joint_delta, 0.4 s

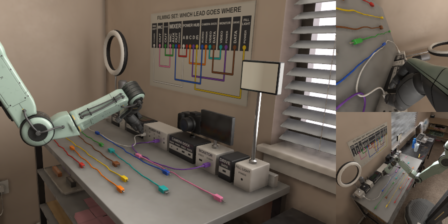R joints 0 19 95 48 -87 -102, 659 164 861, 54 19 -82, -19 98 10, 7, tips 19 37 149, 21 75 150, 8 53 81, -13 49 74. Torso joints 604. Base. Camera 209 -1006 1217, 44 87 -22, 89 -45 3

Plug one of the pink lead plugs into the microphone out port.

R510494540466474587499t500501500i500500500m499500508r500500505 B500500500
